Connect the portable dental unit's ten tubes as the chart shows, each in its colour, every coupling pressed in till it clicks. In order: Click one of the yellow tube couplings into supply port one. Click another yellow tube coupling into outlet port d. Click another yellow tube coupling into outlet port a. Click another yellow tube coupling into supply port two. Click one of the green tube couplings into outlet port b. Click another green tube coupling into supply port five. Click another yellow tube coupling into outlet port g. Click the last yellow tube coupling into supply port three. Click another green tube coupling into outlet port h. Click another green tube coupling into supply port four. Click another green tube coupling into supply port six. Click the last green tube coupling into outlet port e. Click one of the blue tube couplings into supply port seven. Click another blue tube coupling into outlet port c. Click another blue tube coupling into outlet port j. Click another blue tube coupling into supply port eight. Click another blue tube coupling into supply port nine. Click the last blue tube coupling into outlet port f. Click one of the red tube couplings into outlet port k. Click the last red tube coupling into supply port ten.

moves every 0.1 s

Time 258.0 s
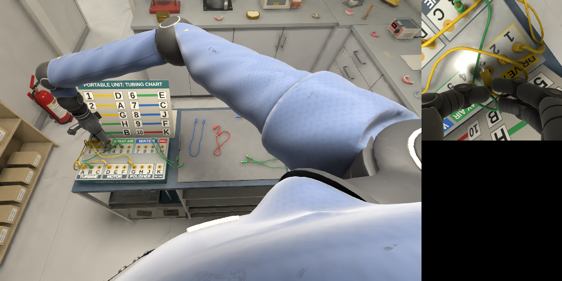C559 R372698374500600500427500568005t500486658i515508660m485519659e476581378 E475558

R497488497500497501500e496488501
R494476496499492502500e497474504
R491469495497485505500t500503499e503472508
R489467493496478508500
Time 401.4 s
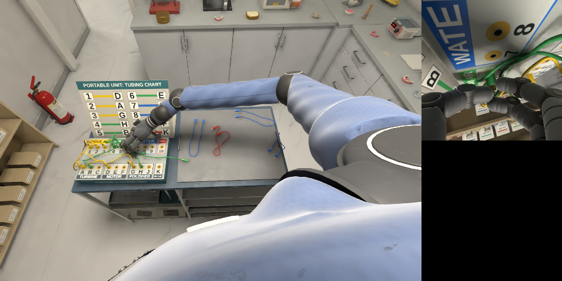C559 R396703372422559477507472404000t500490659i515514663m485504660e568624380 E475558

R501499497t500489501i500505497m500515500e501497502
R502497497t500486500i500509498m500519501e501496503
R502496498t500485501i500510500m500517502
R503495499t500492500m500509501
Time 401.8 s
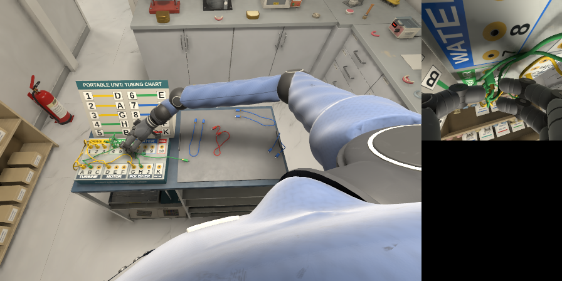C559 R397701371423559477507471404020t500478659i515521660m485520660e569622380 E475558

R506489500t500498500i500502500m500503500
R510484502
R512481502
R511482503
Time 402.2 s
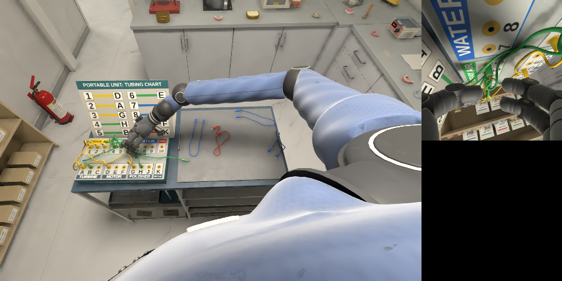C559 R401696372423559477507471404025t500476659i515523660m485523660e574619381 E475558

R506488501
hold
hold
hold
